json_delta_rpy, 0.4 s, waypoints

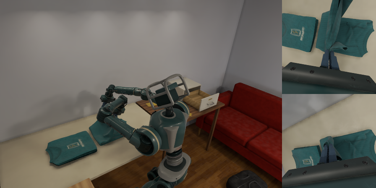R 705 -61 1010, 36 13 -92, -35 -90 -27, 3. L 509 15 1008, 36 13 -92, -34 -90 -26, 4. Base. Camera -430 990 1944, 50 -73 -46, -81 -59 5

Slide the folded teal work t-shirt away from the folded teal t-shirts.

{"right": {"position": {"x": -35.7, "y": -100.4, "z": -115.9}, "rotation": {"roll": -5.9, "pitch": 8.6, "yaw": 0.7}, "grip": 0.00}, "left": {"position": {"x": -35.6, "y": -100.1, "z": -117.0}, "rotation": {"roll": -6.1, "pitch": 8.4, "yaw": 1.1}, "grip": 0.06}, "base": {"forward": 0.1, "left": 0.1, "turn_left": 0.0}}
